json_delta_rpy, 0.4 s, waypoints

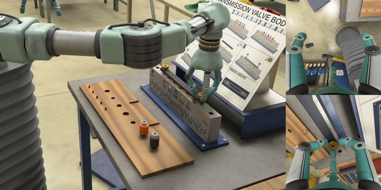R 471 -588 140, 0 0 -100, 7 -100 0, 35, tips 0 -26 146, 22 13 147, -22 12 147. L 439 110 281, 0 0 -100, 0 -100 0, 142, tips 0 82 147, 71 -41 147, -71 -41 147. Base. Camera -411 -1007 644, 71 52 -48, 61 -79 4

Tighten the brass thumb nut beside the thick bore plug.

{"right": {"position": {"x": 0.0, "y": -0.1, "z": 0.4}, "rotation": {"roll": 0.1, "pitch": 0.0, "yaw": 31.4}, "grip": 0.16, "thumb": {"thumb_x": 0.0, "thumb_y": 7.9, "thumb_z": 0.3}, "index": {"index_x": -6.3, "index_y": -3.3, "index_z": 0.0}, "middle": {"middle_x": 3.9, "middle_y": -1.9, "middle_z": 0.2}}, "left": {"position": {"x": 0.1, "y": 0.0, "z": 0.0}, "rotation": {"roll": 0.0, "pitch": 0.1, "yaw": 0.0}}}
